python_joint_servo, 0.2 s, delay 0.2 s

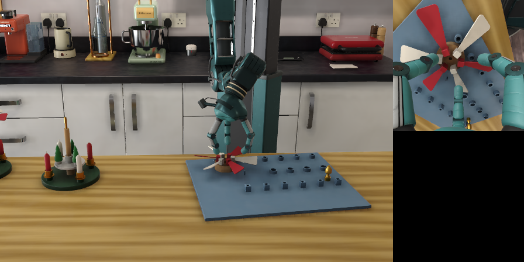R joints -55 7 112 -38 -101 -122, 329 243 75, -1 -1 -100, -96 28 1, 73, tips 0 -45 152, 39 22 152, -39 22 152. Torso joints 773. Base. Camera 1368 996 600, -71 -61 -35, -65 76 1
arm.servo_j([-0.966, 0.119, 1.947, -0.669, -1.766, -2.134])
arm.gripper.move(0.073)
arm.move_thumb(0.000, -0.045, 0.152)
arm.move_index(0.039, 0.022, 0.152)
arm.move_middle(-0.039, 0.022, 0.152)
torso.move(0.773)
base.move(0.000, 0.000, 0.000)

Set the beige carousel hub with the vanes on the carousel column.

arm.servo_j([-0.934, 0.160, 1.887, -0.699, -1.800, -2.046])
arm.move_index(0.039, 0.023, 0.152)
